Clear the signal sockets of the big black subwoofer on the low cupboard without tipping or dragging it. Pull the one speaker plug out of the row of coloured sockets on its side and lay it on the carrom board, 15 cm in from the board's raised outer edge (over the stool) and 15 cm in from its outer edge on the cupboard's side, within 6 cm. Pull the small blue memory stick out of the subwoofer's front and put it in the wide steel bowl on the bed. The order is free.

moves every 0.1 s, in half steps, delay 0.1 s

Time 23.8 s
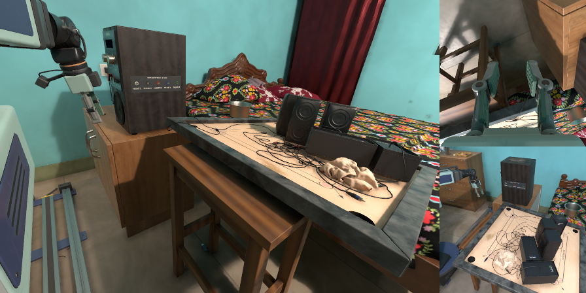C524 R405554403512597520466485593040e404496367

R480602429487496498500
R482602430485496497500
R480602429488496497500
R480602429488496497500
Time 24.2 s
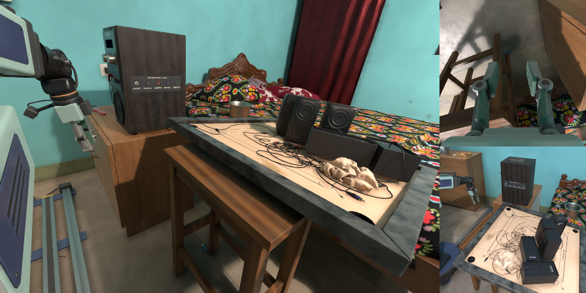C524 R402573390514598512464493593040e401510360

R480600426487496498500
R481600427487496498500
R481600425488494499500
R483598424489494498500
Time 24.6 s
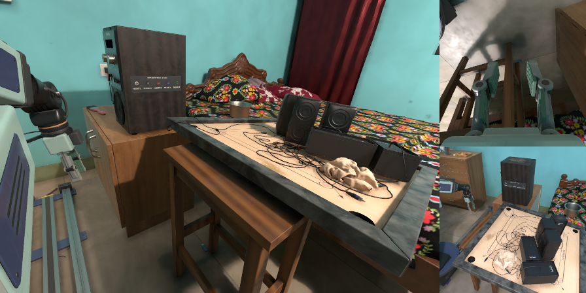C524 R398591377515599506461501592040e398525352

R484596420491494499500
R485594418491496499500
R486590413490496501500
R488588413492496502500
